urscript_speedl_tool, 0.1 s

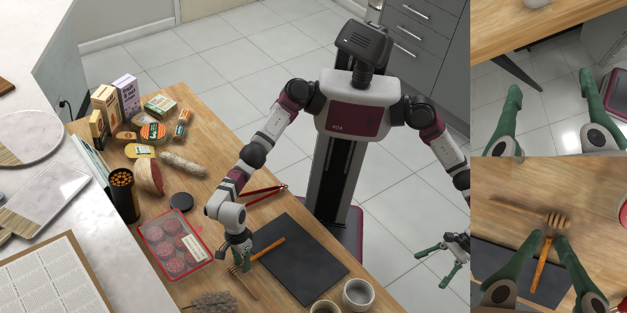R 48 1318 847, 15 98 -15, -58 21 79, 26. L 643 1332 839, -69 65 -31, -43 -3 90, 100. Camera 2131, 1 71 71, 100 -2 0

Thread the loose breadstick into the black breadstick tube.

speedl(in_tool([0.001, -0.004, -0.005, 0.00, 0.00, 0.00]), a=5) # right
rq_move(229) # right
speedl(in_tool([0.000, 0.000, 0.000, 0.00, 0.00, 0.00]), a=5) # left
rq_move(0) # left
